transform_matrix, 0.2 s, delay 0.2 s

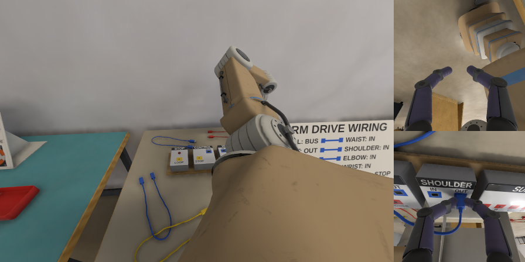R -17 -623 896, -29 36 -89, -83 -56 4, 8, tips 0 -11 144, 0 14 145. L 213 262 1083, -22 3 -98, -30 -95 4, 28, tips 0 23 146, 0 -22 147. Base. Head -65 38. Camera 59 -78 1345, 33 -71 -62, -91 -42 0
right matrix: 0.485 -0.826 -0.287 -0.017 -0.743 -0.562 0.363 -0.623 -0.461 0.037 -0.887 0.896; gripper: 0.008; thumb: 0.000 -0.011 0.144; index: 0.000 0.014 0.145
left matrix: 0.929 -0.299 -0.220 0.213 -0.300 -0.953 0.030 0.262 -0.219 0.038 -0.975 1.083; gripper: 0.028; thumb: 0.000 0.023 0.146; index: 0.000 -0.022 0.147
base: 0.000 0.000 0.000
head: -1.133 0.663

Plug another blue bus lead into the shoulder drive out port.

right matrix: 0.487 -0.827 -0.282 -0.017 -0.743 -0.562 0.365 -0.623 -0.460 0.032 -0.887 0.898; gripper: 0.000; thumb: 0.000 0.019 0.125; index: 0.000 -0.032 0.113
left matrix: 0.929 -0.299 -0.220 0.213 -0.300 -0.953 0.030 0.261 -0.219 0.038 -0.975 1.084; gripper: 0.029; thumb: 0.000 0.024 0.146
